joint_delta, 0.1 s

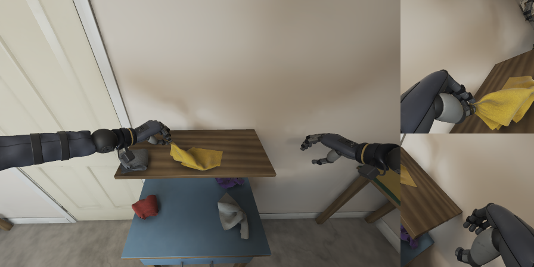R joints -20 124 -17 108 -112 -21 -142, 532 -399 1234, 38 18 -91, 82 39 42, 40, tips 15 19 124, 21 74 125, 4 75 125, -12 75 121, -28 77 109. L joints 103 54 -122 104 74 4 19, 606 129 1239, 38 -43 -82, -54 61 -58, 0, tips 15 -37 125, 22 -51 126, 4 -50 126, -12 -47 121, -28 -49 109. Torso joints 915. Base. Head 0 38. Camera 136 1 1640, 79 0 -62, 0 -100 0

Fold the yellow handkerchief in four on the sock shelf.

R504504498502501500503501t500500500i500500500r500500500l500500500 L573468372478454584579500t501485495i498509497m500505498r500500500l500500500 T498 B500500500 E500500
